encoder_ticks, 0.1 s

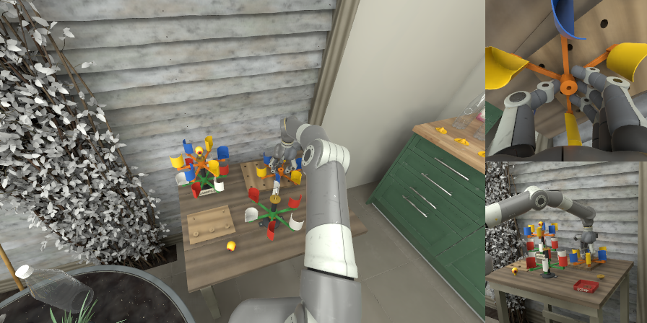R joints 15 67 19 51 -41 77 -84, 795 -91 64, 0 0 -100, 45 89 1, 26, tips 0 -21 174, 30 17 176, 0 28 179, -30 18 175. Torso joints 786. Base. Camera 24 153 841, 74 -3 -68, -4 -100 0
2223,2806,2268,2623,1582,2922,1093,26,0,-21,174,30,17,176,0,28,179,-30,18,175,786,0,0,2048

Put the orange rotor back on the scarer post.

2226,2774,2269,2627,1585,2954,1076,11,0,-11,170,30,15,175,0,12,174,-30,16,175,786,0,0,2048
